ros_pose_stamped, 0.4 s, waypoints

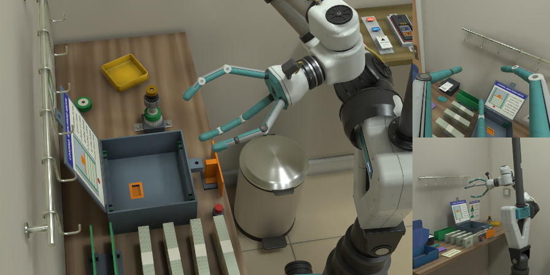R 437 51 419, 89 39 -24, 35 -92 -18, 109, tips 0 -60 200, 53 31 200, -53 31 200. Base. Camera 495 790 1276, -5 -64 -77, -100 4 4
pose: {position: {x: 0.4368, y: 0.0514, z: 0.4194}, orientation: {x: -0.782, y: -0.086, z: -0.590, w: 0.182}}
gripper: {position: 0.1088}
thumb: {thumb_x: 0.0000, thumb_y: -0.0600, thumb_z: 0.1998}
index: {index_x: 0.0529, index_y: 0.0309, index_z: 0.1998}
middle: {middle_x: -0.0529, middle_y: 0.0309, middle_z: 0.1998}
base: {forward: 0.0000, left: 0.0000, turn_left: 0.000}

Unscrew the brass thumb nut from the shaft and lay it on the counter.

pose: {position: {x: 0.4598, y: -0.0192, z: 0.3897}, orientation: {x: -0.847, y: 0.026, z: -0.480, w: 0.226}}
gripper: {position: 0.0725}
thumb: {thumb_x: 0.0000, thumb_y: -0.0404, thumb_z: 0.1998}
index: {index_x: 0.0363, index_y: 0.0209, index_z: 0.1998}
middle: {middle_x: -0.0363, middle_y: 0.0209, middle_z: 0.1998}
base: {forward: 0.0000, left: -0.0001, turn_left: 0.000}
